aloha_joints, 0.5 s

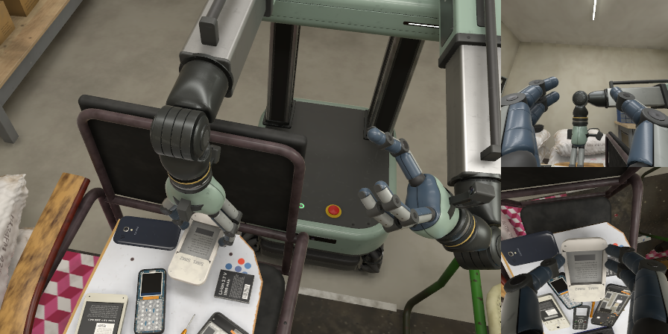R joints 4 85 176 2 -88 -88, 631 -205 69, -5 3 -100, 11 99 3, 56, tips 0 -36 145, 12 37 146, -12 37 147. L joints 5 68 197 128 -106 -14, 628 32 293, 3 -75 66, -100 -2 2, 73, tips 0 46 145, 12 -45 147, -12 -44 146. Torso joints 553. Camera 1014 -54 739, -61 -12 -78, -19 98 0
[0.081, 1.189, 0.197, 2.241, -1.846, -0.244, 0.58, 0.000, 0.046, 0.145, 0.012, -0.045, 0.147, -0.012, -0.044, 0.146, 0.073, 1.488, 0.176, 0.030, -1.537, -1.533, 0.44, 0.000, -0.036, 0.145, 0.012, 0.037, 0.146, -0.012, 0.037, 0.147, 0.553]

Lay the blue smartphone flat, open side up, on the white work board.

[0.081, 1.188, 0.197, 2.241, -1.846, -0.244, 0.58, 0.000, 0.046, 0.145, 0.012, -0.044, 0.147, -0.012, -0.044, 0.146, 0.069, 1.403, 0.177, 0.016, -1.434, -1.555, 0.33, 0.000, -0.011, 0.139, 0.012, 0.016, 0.142, -0.012, 0.016, 0.143, 0.554]
